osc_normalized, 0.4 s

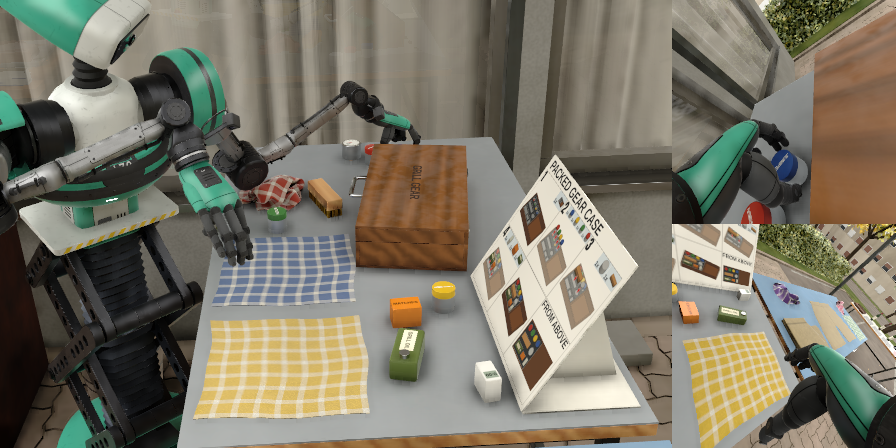R 483 7 1045, 0 0 -100, 100 0 0, 96, tips 15 -12 123, 21 106 124, 4 106 125, -13 107 122, -28 104 102. L 98 783 860, 3 9 -100, -30 -95 -10, 58, tips 15 -10 124, 24 -83 125, 6 -83 126, -10 -41 64, -21 -39 59. Base. Camera 1546 -617 1702, -69 56 -46, 64 77 -3

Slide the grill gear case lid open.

[0.000, 0.000, 0.000, 0.000, 0.000, 0.000, -1.00, 0.000, 0.000, 0.000, 0.000, 0.000, 0.000, 0.000, 0.000, 0.000, 0.000, 0.000, 0.000, 0.000, 0.000, 0.000, 0.001, 0.001, 0.078, 0.000, 0.000, 0.000, -0.21, 0.000, 0.000, 0.000, 0.000, 0.000, 0.000, 0.000, 0.000, 0.000, 0.000, 0.000, 0.000, 0.000, 0.000, 0.000, 0.000, 0.000, 0.000]
